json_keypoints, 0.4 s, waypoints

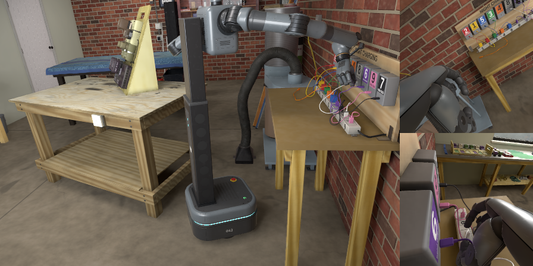R 602 -447 1042, 34 -30 -89, -80 -59 -11, 13, tips 18 26 108, 26 67 109, 6 44 75, -13 40 67. L 180 522 1141, 9 -15 -99, -93 34 -13, 11, tips 17 -27 108, 26 -66 109, 6 -43 75, -13 -40 67. Base. Camera -414 -1648 1438, 17 90 -39, 97 -22 -8
{"right": {"points": [560.7, -410.6, 1148.9, 615.2, -437.2, 1044.0, 588.3, -456.7, 1040.4], "thumb": [17.5, 25.5, 107.8], "index": [25.8, 66.9, 109.2], "middle": [5.6, 44.0, 74.9], "ring": [-13.1, 40.2, 66.8]}, "left": {"points": [169.8, 539.6, 1259.4, 165.8, 527.3, 1139.1, 195.1, 516.7, 1143.3], "thumb": [17.3, -26.7, 107.7], "index": [25.7, -66.0, 108.8], "middle": [5.6, -43.4, 74.9], "ring": [-13.1, -40.3, 66.7]}, "base": [0.0, 0.0, 0.000]}

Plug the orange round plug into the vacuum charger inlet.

{"right": {"points": [544.1, -400.3, 1165.5, 598.5, -426.8, 1060.5, 571.6, -446.3, 1056.8], "thumb": [17.5, 25.7, 107.8], "index": [25.8, 67.1, 109.3], "middle": [5.6, 44.0, 75.0], "ring": [-13.3, 40.2, 67.0]}, "left": {"points": [169.3, 539.6, 1259.5, 165.5, 527.3, 1139.2, 194.6, 516.8, 1143.4], "thumb": [17.4, -26.4, 107.7], "index": [25.8, -65.9, 108.8], "middle": [5.6, -43.4, 75.0], "ring": [-13.1, -40.3, 66.6]}}
